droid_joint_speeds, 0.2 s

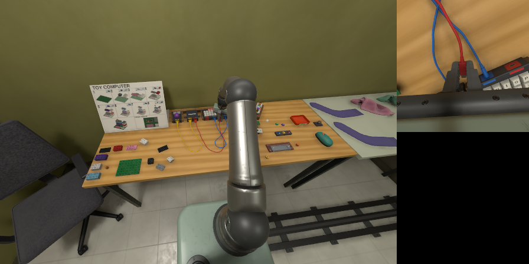R joints 5 52 -4 76 4 52 12, 664 -84 61, 0 0 -100, 38 93 0, 11. Torso joints 502. Base. Head -6 50. Camera 9 142 729, 64 -7 -77, -11 -99 0

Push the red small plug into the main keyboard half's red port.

[-0.18, 0.01, 0.14, -0.03, -0.15, 0.01, -0.30, 1.00, 0.000, 0.000, 0.000, 0.00, 0.00, 0.00]
